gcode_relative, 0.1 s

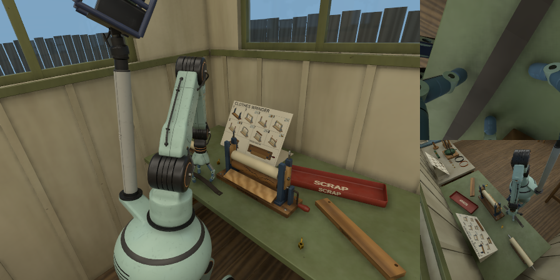R 253 236 16, -14 -1 -99, 99 -2 -14, 87, tips 0 -40 147, 50 31 143, -48 28 145. Base. Camera -347 -580 740, 57 68 -45, 74 -67 -8

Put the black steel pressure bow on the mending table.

G91 G1 X0.0 Y0.0 Z0.0 A0.0 B0.0 C0.0 S65.1
M100 (index) -4.8 -3.6 0.7
M100 (middle) 2.7 -1.8 -0.3
